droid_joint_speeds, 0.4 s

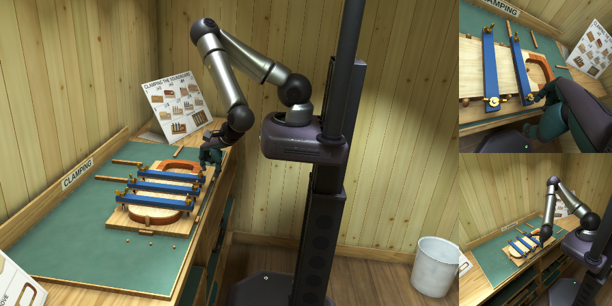R joints 2 62 66 134 -94 90 166, 308 167 121, 0 0 -100, 78 -63 0, 29, tips 15 16 124, 15 78 125, 7 43 74, -10 41 66, -21 40 59. Torso joints 834. Base. Camera 117 1185 647, 12 -91 -41, -99 -15 5

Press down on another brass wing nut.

[-0.07, 0.05, -0.07, -0.01, -0.04, 0.00, 0.07, 0.69, 0.000, 0.000, 0.000, 0.000, 0.000, 0.000, 0.000, 0.000, 0.000, 0.000, 0.000, 0.000, 0.000, 0.000, 0.000, 0.000, 0.000, 0.000, 0.000]
